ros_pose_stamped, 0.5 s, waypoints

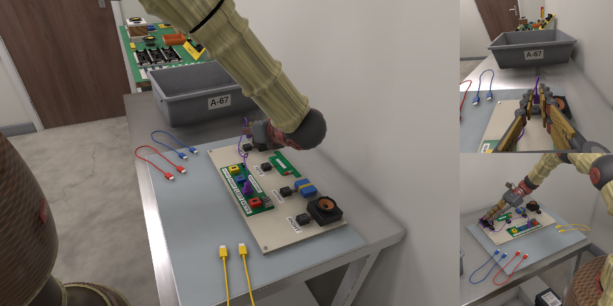R 745 74 87, 0 87 -50, 100 0 -1, 14. Camera 442 -543 507, 29 75 -59, 93 -36 0
pose: {position: {x: 0.7455, y: 0.0738, z: 0.0875}, orientation: {x: -0.614, y: -0.610, z: -0.351, w: 0.357}}
gripper: {position: 0.0136}

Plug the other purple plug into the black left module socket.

pose: {position: {x: 0.7400, y: 0.0751, z: 0.0778}, orientation: {x: -0.609, y: -0.614, z: -0.354, w: 0.356}}
gripper: {position: 0.0000}
